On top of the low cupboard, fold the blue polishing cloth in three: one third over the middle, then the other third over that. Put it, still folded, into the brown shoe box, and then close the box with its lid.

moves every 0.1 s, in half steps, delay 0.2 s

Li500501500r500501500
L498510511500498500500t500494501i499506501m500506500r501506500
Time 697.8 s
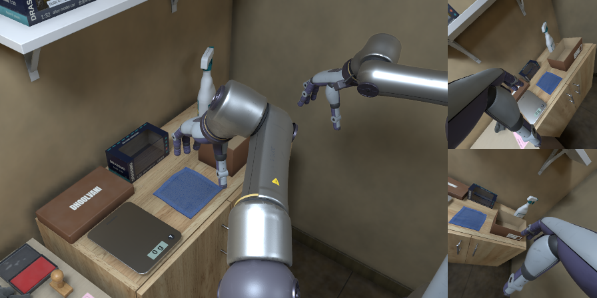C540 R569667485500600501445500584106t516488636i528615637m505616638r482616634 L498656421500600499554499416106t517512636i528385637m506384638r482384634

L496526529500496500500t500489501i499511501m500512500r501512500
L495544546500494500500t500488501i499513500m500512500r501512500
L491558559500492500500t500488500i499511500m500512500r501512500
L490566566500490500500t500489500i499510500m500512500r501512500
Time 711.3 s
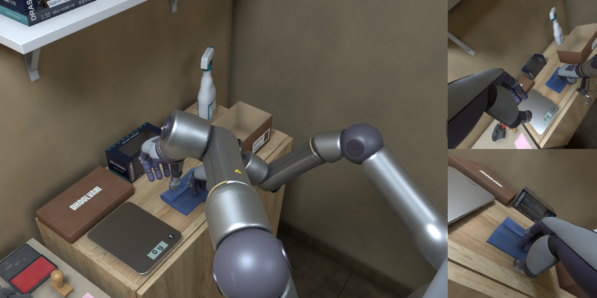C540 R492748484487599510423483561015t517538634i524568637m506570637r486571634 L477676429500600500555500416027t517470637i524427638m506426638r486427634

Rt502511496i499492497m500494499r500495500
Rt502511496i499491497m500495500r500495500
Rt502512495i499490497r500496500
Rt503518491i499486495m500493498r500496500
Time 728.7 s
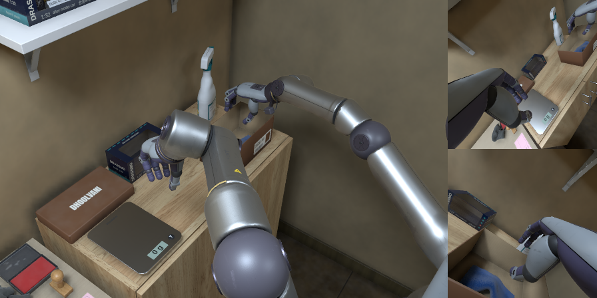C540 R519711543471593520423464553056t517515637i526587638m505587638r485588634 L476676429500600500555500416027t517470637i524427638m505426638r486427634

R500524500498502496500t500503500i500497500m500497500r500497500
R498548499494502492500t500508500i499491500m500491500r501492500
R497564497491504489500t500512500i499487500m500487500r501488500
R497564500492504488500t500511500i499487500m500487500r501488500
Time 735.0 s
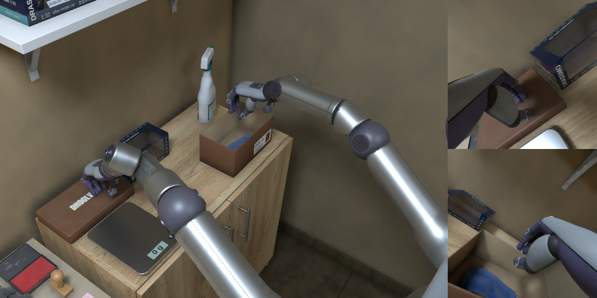C540 R518710543473594520424466556016t517535637i524568638m505568638r487569634 L423740480497600502577504437024t516467636i524427638m505426638r486427634

L503478497t500505501
L500462494t500501500
L502454486500498500500t500498499
L505452464500494500500
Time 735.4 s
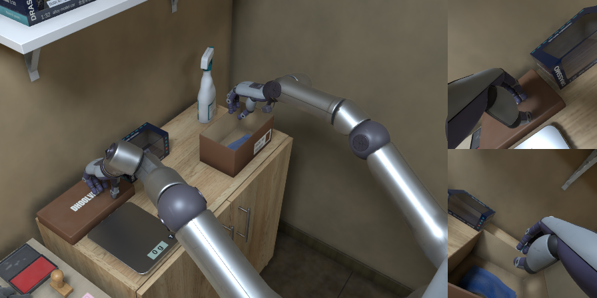C540 R518710543473594520424466556016t517535637i524568638m506568638r487569634 L424736478497600502577503437030t516473637i524427638m506426638r486427634

L509448444500492500500
L510448434500492500500t500499500
L509452436500492500500
L506462447
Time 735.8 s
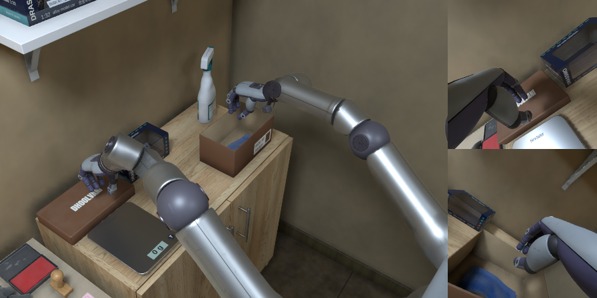C540 R518710543473594520424466556016t517535637i524568638m506568638r487569634 L426725468497600502581504441028t516471637i524427638m505426638r486427634

L505472464500496497500
L502486483
L500496494
L500500500499500502500
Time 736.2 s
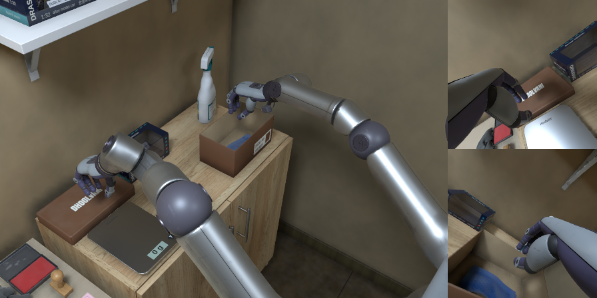C540 R518710543473594520424466556016t517535637i524568638m506568638r487569634 L427718460497600503583504444027t517470637i524427638m505426638r486427634

L500500500
hold
Li500499500
Lt516494500i501485501m500495502r500499500
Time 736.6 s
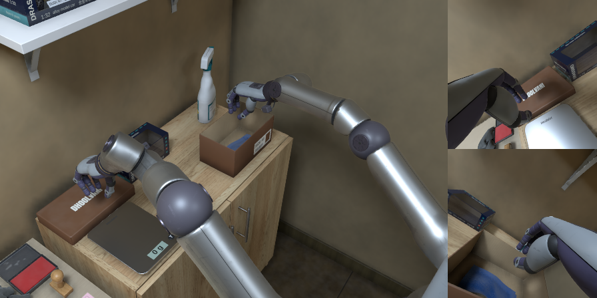C540 R518710543473594520424466556016t517535637i524568638m506568638r487569634 L427718459497600502583504444027t517470637i524427638m505426638r486427634

Lt542475492i504457497m500470506r499487502
Lt554454475i506437485m500433495r496460502
Lt539439458i507438473m500419476r494432486
Lt503438452i504461476m500444475r494436476
Lt488460468m500475483
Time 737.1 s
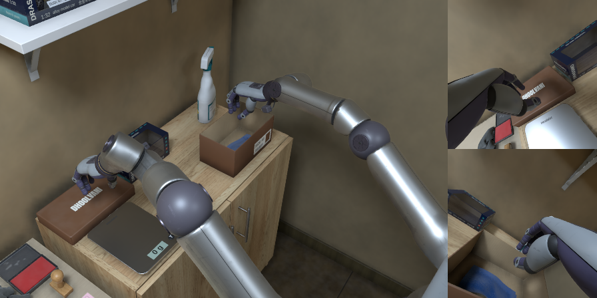C540 R518710543473594520424466556016t517535637i524568638m506568638r487569634 L427718459497600502583504444046t568438622i530374631m505377640r484399637

Lt486480484i501492492m500490490
Lt493494495i501494493m500493493r499490490
R497498497t500504500i500498500m500497500r500497500 L500498497501500498500t496498500m500494494
R487494481500498503500t500506500i500496500m500495500r500495500 L503492487507498495500
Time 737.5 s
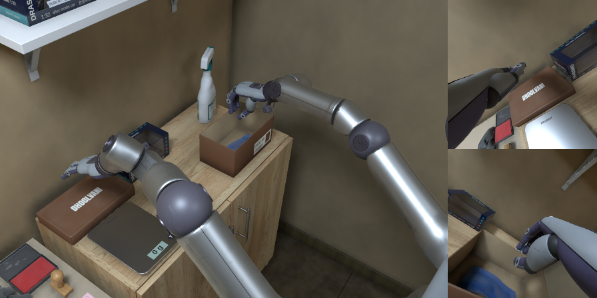C540 R518710543473594520424466556016t517535637i524568638m506568638r487569634 L427718459497600502583504444031t564387581i533345610m506335616r479346613

R472488462499496507500t500506500i500495500m500495500r500495500 L505486473515496492500
R457484443499496510500t500506500i500495500m500495500r500495500 L506482460523492486500
R443486431501496511500t500506500i500495500m500495500r500495500 L505480454527490481500t501500500
R439488428501494514500t500506500i500495500m500495500r500495500 L505480454529490483500
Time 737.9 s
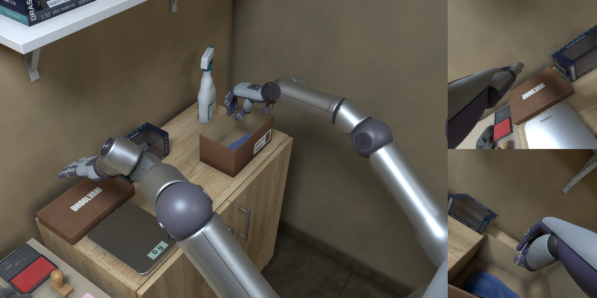C540 R515709538470593520424464555007t517540637i524564638m506563638r487564634 L427717457500600507584504445034t561386582i533342606m506330611r478340607

R437496429501494514500i500495500m500495500r500495500 L506484457529490483500t499500500
R433500431501494514500t500505498i500498499m500499499 L506488460527488481500t497499500
R430506431501494514500t501515494i499492497m500496498 L505490461527488481500t496498500
R429512432501496514500t501509497i500495498m500498499 L503492463528488480500t499499500
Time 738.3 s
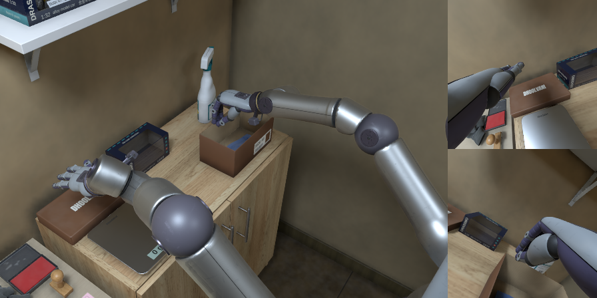C540 R499706521459589519426456551000t517546638i523559638m505557638r488557634 L429712447513594532589503454034t562386582i533342606m506330611r478340607

R428518434501496517500t500503499i500497499m500498500 L502496467527486478500t501500500
R428524437501496517500m500499500 L502500470526486480500t499500500
R428530440500498516500 L501502472526488480500t502501500
R430538444498498517500 L500506476524488479500t500500499
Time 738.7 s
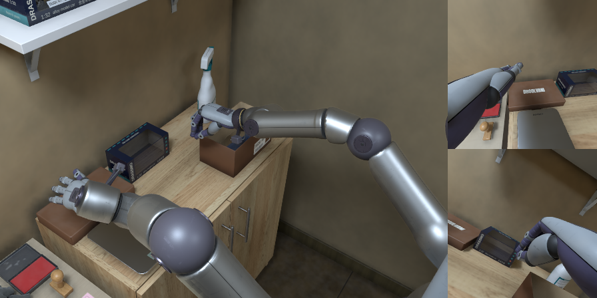C540 R483709506448583518431446548000t516548637i523559638m506557638r488556634 L430710440522582552593498464033t561386582i533342606m506330611r478340607

R430546447500500518500 L499508477525488477500t499500500
R435558456501502520500 L497508482525488477500t500500499
R439568463500504521500i500498499 L496512483525488477500t501500500
R447580472500506521500 L496514486525490477500t501500500
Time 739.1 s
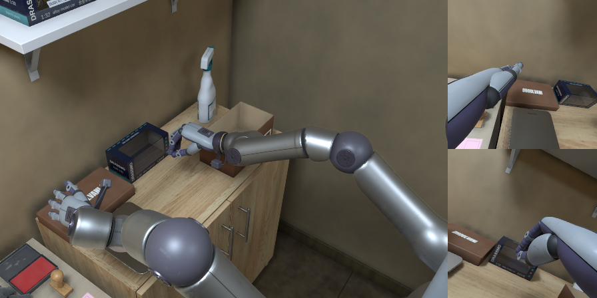C540 R467718494437576517438438548000t516547637i523559638m505557638r488556634 L430710435529566569595489471033t560386582i533342606m505330611r478340607

R456582483500508521500 L495516488525490477500
R473572495498508517500 L495520490524490476500
R484554500499506513500i500497500 L492522493524490476500
R495526503 L493522496524490476500
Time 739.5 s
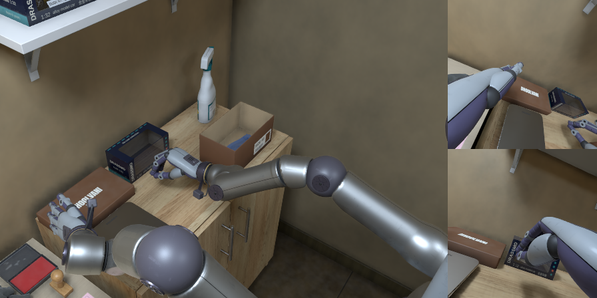C540 R456735489427566520450430551000t516547637i523559638m506557638r488556634 L429712433532546583594477476033t561386582i533342606m505330611r478340607

Ri500497499 L491526498524490476500
L493526499525492477500
L492526501524492479500
L492522503519494482500
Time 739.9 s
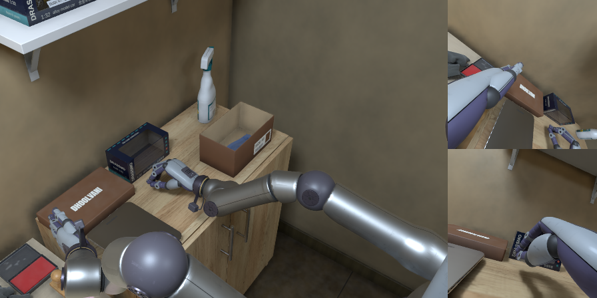C540 R455739489425563521454428552000t516547637i523559638m505557638r488556634 L427716432532523592591464477033t561386582i533342606m505330611r478340607

L495518503513496485500
L496510502
hold
L500500500500500500500
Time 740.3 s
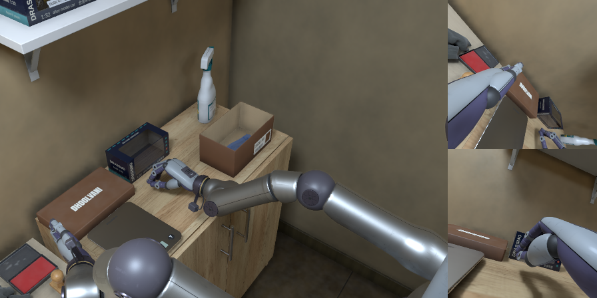C540 R455739489425563521454428552000t516547637i523559638m506557638r488556634 L426720433530507595586455476033t561386582i533342606m505330611r478340607

hold
L499502502
L484508515
L468514530
L456520541
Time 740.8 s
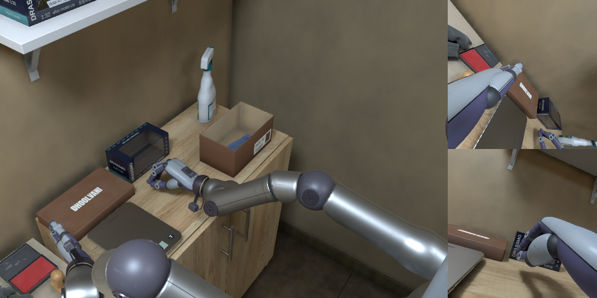C540 R455739489425563521454428552000t516547637i523559638m506557638r488556634 L424721434530507595586455476033t561386582i533342606m505330611r478340607

L446524546
L442524551
L442524551
L450520544
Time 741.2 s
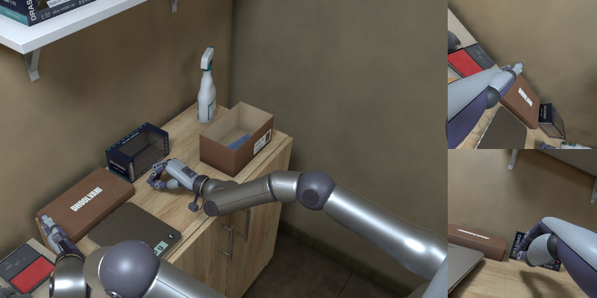C540 R455739489425563521454428552000t516547637i523559638m505557638r488556634 L413726444531507595586455475033t561386582i533342606m506330611r478340607

L456514538
L464508535
L472506529
L493502520
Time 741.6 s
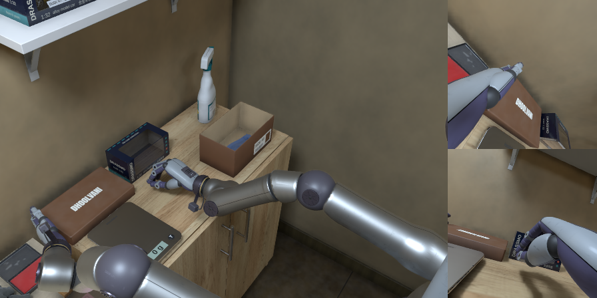C540 R455739489425563521454428552000t516547637i523559638m506557638r488556634 L403730453531507595586455475033t561386582i533342606m506330611r478340607

L512502511
L522500508
L522500508
L521500510
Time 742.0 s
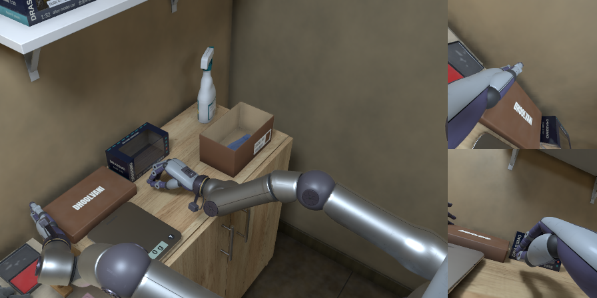C540 R455739489425563521454428552000t516547637i523559638m505557638r488556634 L405730457530507595586456476033t561386582i533342606m506330611r478340606

L519500506
L516498490
L517498475
L526500467
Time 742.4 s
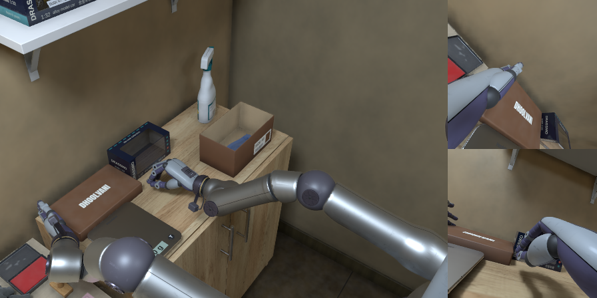C540 R455739489425563521454428552000t516547637i523559638m506557638r488556634 L409730457530507595586456476033t561386582i533342606m506330611r478340606

L539500465
L546498466
L549500466
L541502472
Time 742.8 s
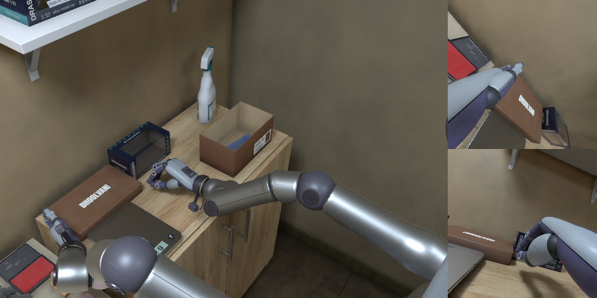C540 R455739489425563521454428552000t516547637i523559638m505557638r488556634 L416730449530507595586456476033t561386582i533342606m506330611r478340606

L531500480
L518500489
hold
hold
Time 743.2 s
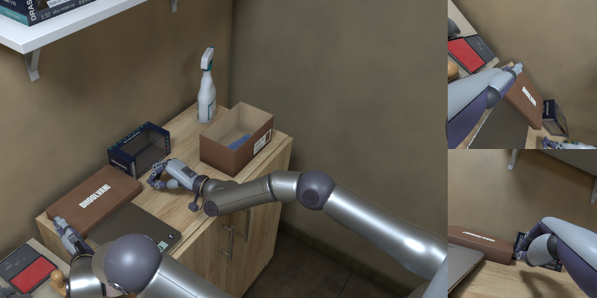C540 R455739489425563521454428552000t516547637i523559638m505557638r488556634 L423730445530507595586456476033t561386582i533342606m506330611r478340606

hold
R494512516502500501500
R488524532
R487532533500500503500
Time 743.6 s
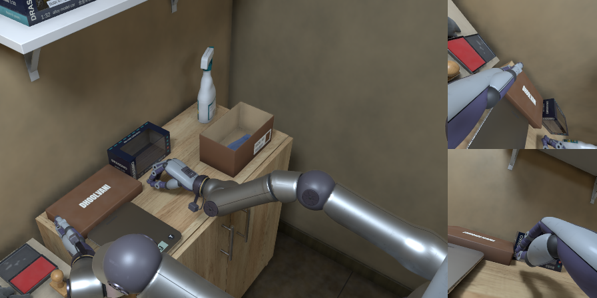C540 R454740491425562522455427551000t516547637i523559638m506557638r488556634 L423730445530507595586456476033t561386582i533342606m506330611r478340606

R483524528
R480520523
R479510511
R479506500 L504500501
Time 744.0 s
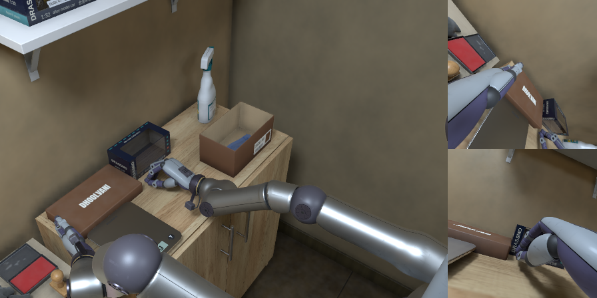C540 R451745497424562522455427551000t516547637i523559638m506557638r488556634 L423730445530507595586455476033t561386582i533342606m506330611r478340606

R480504493 L507502504500498500500
R485502490i500498499 L508502507
R491500489 L508500509
R494500492 L506500508
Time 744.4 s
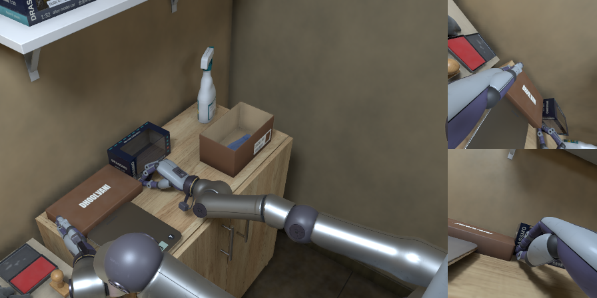C540 R447747496424561522455427551000t516547637i523559638m506557638r488556634 L425730446529507595586455477033t561386582i533342606m506330611r478340606

R498500496 L503500505r500500499
R498500496
Lr500501501
Lm500501501
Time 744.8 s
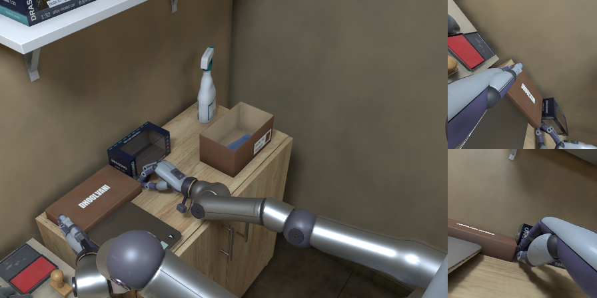C540 R446747495424561522456427551000t516547637i523559638m506557638r488556634 L425730447529508595587456477034t561386582i533342606m506329610r478339605

Lr500500501
Lr500501502
R498500496 L503500505m500502502r500502502
R495498493 L505498507
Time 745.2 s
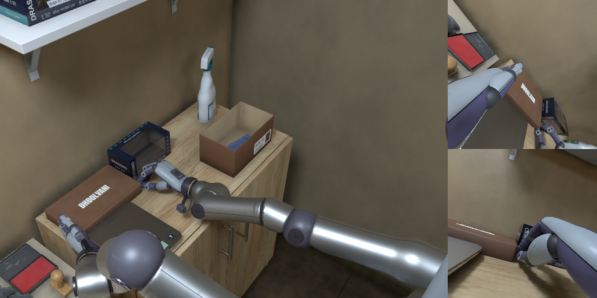C540 R446747495424561522455427551000t516547637i523559638m506557638r488556634 L425730447529508595587456477034t561386582i533342606m506329609r478338604

R495486493 L505486504m500502503
R495470493 L502470501r500503504
R497452492 L503454500m500503504r500502503
R496444489 L503444497r500503504
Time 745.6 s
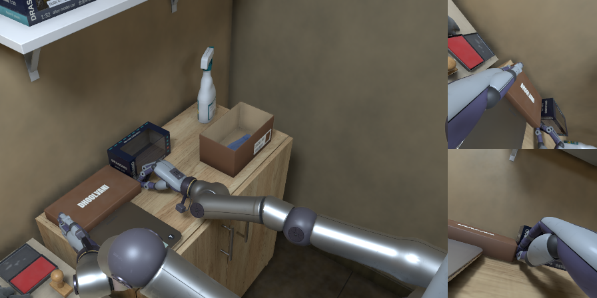C540 R446743494424561522456426551000t516547637i523559638m505557638r488556634 L425727447528508596587456478035t561386582i533342606m506328608r478338603

R502434486 L508434494r501504505
R507428483 L514430491m500504505r501505506
R513420479 L518422486m500505506
R516420479 L522420487m500505506r501505506
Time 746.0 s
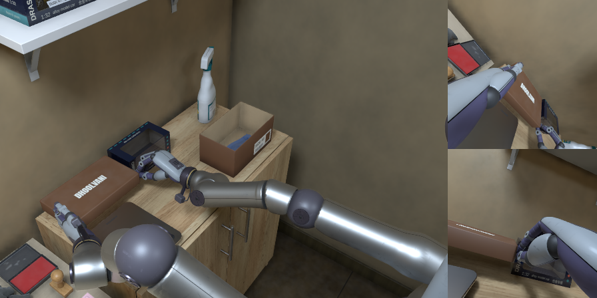C540 R446730492424561522456426551000t516547637i523559638m506557638r488556634 L426713445528508596587456478034t561386582i533342606m505328609r478338604

R526424488 L532424496
R538432499500500497500 L545432510504504498500
R554454518 L558454527m500505505
R563478534498500499500 L571478543r501504505
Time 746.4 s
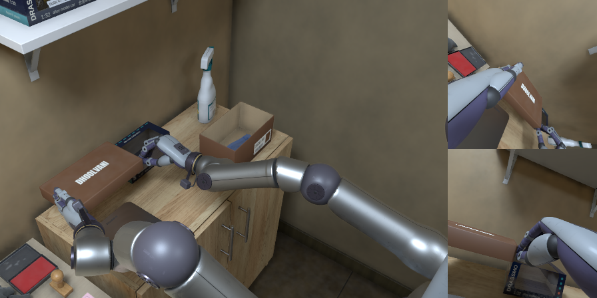C540 R451715490424561522456426551000t516547637i523559638m505557638r488556634 L431699443528508596587456479034t561386582i533342606m506330610r478339605

R565492544 L573492553
R567496545 L573496556m500505506
R565502547498500499500 L572500558m500504505
R568500549 L576500559r501505505
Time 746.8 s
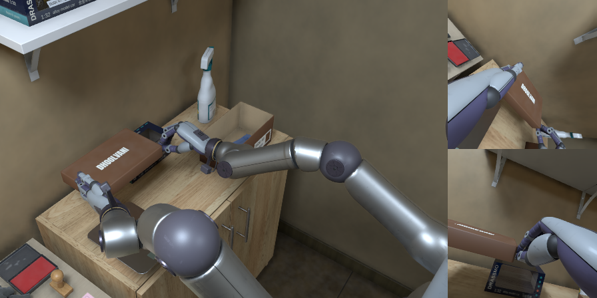C540 R467710500425562523456427552000t516547637i523559638m505557638r488556634 L446694452528508596587456478033t561386582i533342606m506330611r478339606

R568500549500500497500 L576500559
R568500547 L575500557
R568500547 L575500557r501505505
R565500547498500499500 L573500556r501505506
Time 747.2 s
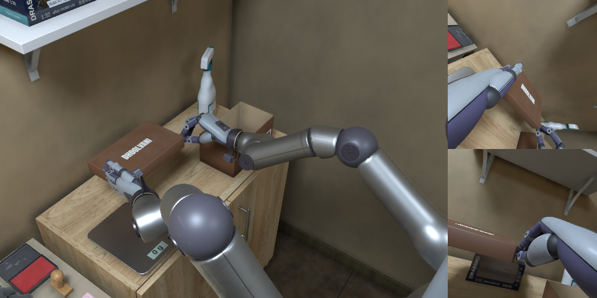C540 R483710512426563523456428553000t516547637i523559638m506557638r488556634 L462694464528508596587456478033t561386582i533342606m505330611r478340606

R567500548 L575500557
R565500547 L573500559m500503504r501505507
R567500548498500499500 L576498559r501504505
R565500547 L573498556
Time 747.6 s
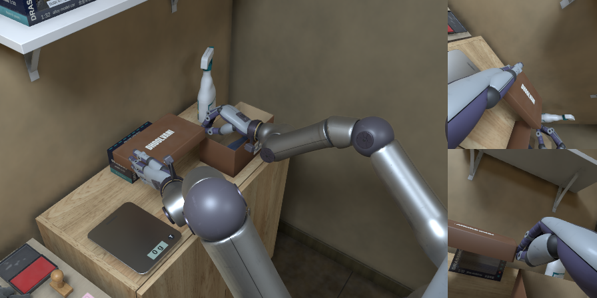C540 R498710523426563523456428554000t516547637i523559638m506557638r488556634 L477694475528508596587456478033t561386582i533342606m506330611r478340606

R568500547 L575498557m500503503r501507507
R565502547500498497500 L573498559m500504504r501507507
R568500549 L576498559m500502503r501506506
R565500547498500499500 L573498556503502497500r500503504
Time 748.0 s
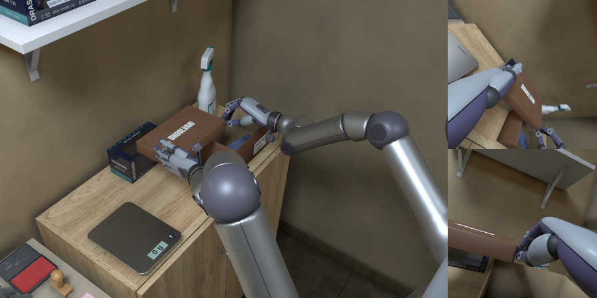C540 R511710532427564523455429554000t516547637i523559638m505557638r488556634 L491694485528508596587456478033t561386582i533342606m506330611r478340607

R567500548 L576498559
R567500548 L575498557m500505505r500503504
R567500548498500499500 L575498557r500503504
R565500547i500497500 L573498556m500504504r500502503
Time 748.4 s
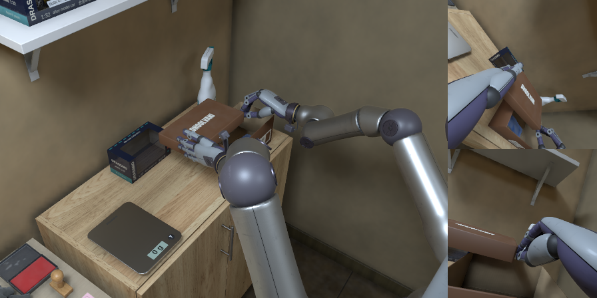C540 R528710545428565523455430555000t516547637i523559638m506557638r488556634 L508694498527508596587456479033t561386582i533342606m506330612r478339606

R560502544 L570502553m500502502
R554506539i500497499 L563504550r500502502
R546510532500500500500 L554508542
R540514530498500499500i500498499 L548510537r501504504
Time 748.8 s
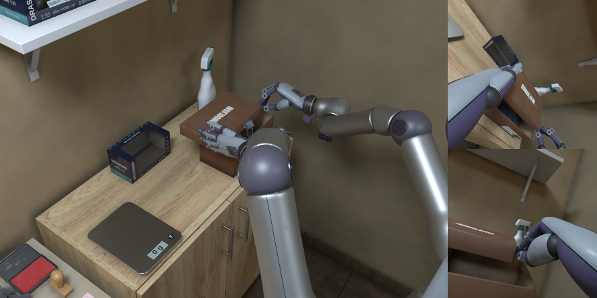C540 R542710555428566523454431556000t516547637i523559638m506557638r488556634 L522694508527508596587456479034t561386582i533342606m506330610r478339605

R530514524 L539510531
R524512518 L531510525r500503503
R512506508 L520506517r501505505
R503504500
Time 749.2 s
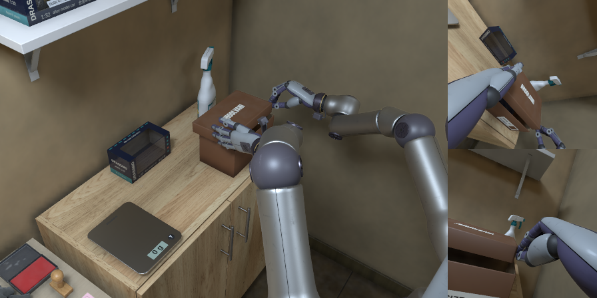C540 R550713561429567523454431556000t516547637i523559638m505557638r488556634 L530697514527508596587456479034t561386582i533342606m505330610r478339605

hold
Lm500503504r501506506
hold
L505500504r501505505
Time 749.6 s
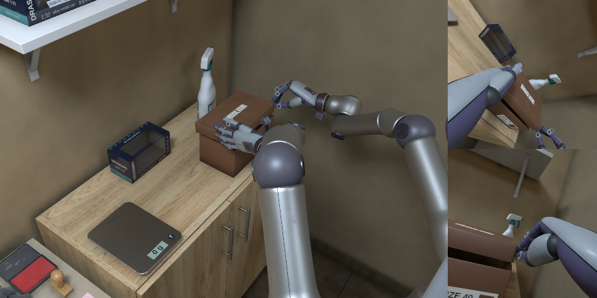C540 R551713562429566523454431556000t516547637i523559638m505557638r488556634 L531697514527508596587456479034t561386582i533342606m506330610r478340605

R494500495503496497500 L507506501505502497500r501506506
R494500495505494494500 L510510498508500494500r501505506
R494500495504496493500 L508510499506500490500
R495500496502498494500 L505506504504502490500
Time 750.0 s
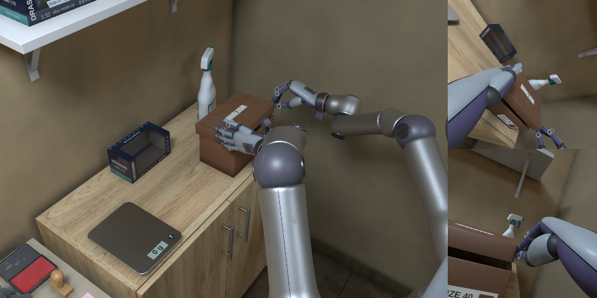C540 R551713562430568524452431554000t516547637i523559638m506557638r488556634 L531698513526506596587455479034t561386582i533342606m505330611r478340605

R500500497i500497499 L508502507r501506508
R507502498 L515500508r501505506
R510504498 L519498506r501506507
R508506497499498502500 L519500506r501505506
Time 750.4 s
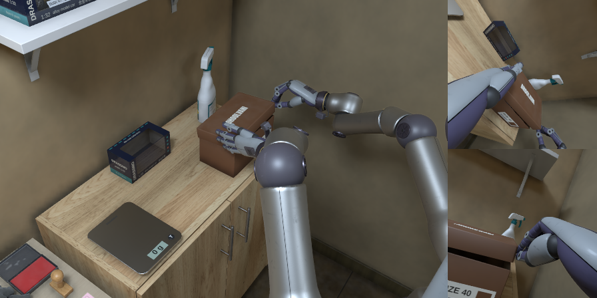C540 R552713562432569524450432553000t516547637i523559638m506557638r488556634 L532700513526505597585452480034t561386582i533342606m506330611r478339606

R507512495497498503500 L516502506503504503500m500503503
R505516497498498506500 L515506508503504505500
R503520497499498507500 L515508508503504505500
R503520497501500508500 L513510506503504505500
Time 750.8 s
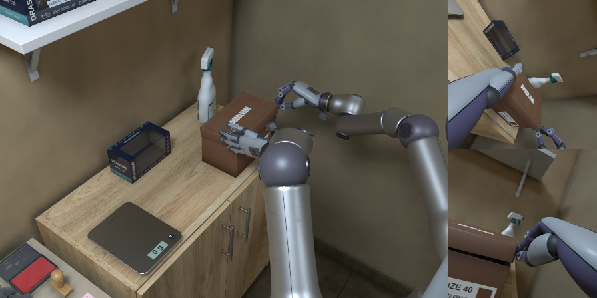C540 R555715562430568523451431554000t516547637i523559638m505557638r488556634 L535700513526506596587455480034t561386582i533342606m506330611r478339605

R500520494501500508500 L512512505503504505500m500503504r501506507
R497520495502498507500 L512514505505504504500
R495520496503498505500 L509516505505504504500
R493520496 L506518505
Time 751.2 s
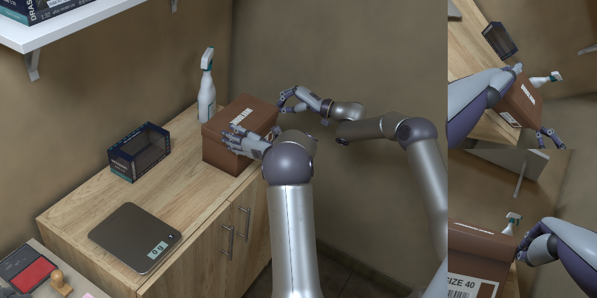C540 R556719562426563524456428554000t516547637i523559638m505557638r488556634 L537703513525507597589460479034t561386582i533342606m506329610r478339605

R491520495i500498499 L503516505m500504504
R491518495 L502516504r501507508
R491516495 L503514505m500504505
R493514496 L502510507m500504505
